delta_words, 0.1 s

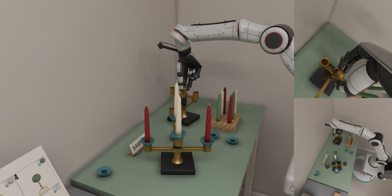R 179 436 1341, -9 98 -17, 51 19 84, 33, tips 20 38 176, 34 93 179, 8 93 178, -14 60 80, -32 59 73. Base. Camera 627, -1 34 94, 100 3 0

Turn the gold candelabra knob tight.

R left 1 up 2 ccw 26 open 2t501501500i500502500m501503499r501497507l501498506 B500500500
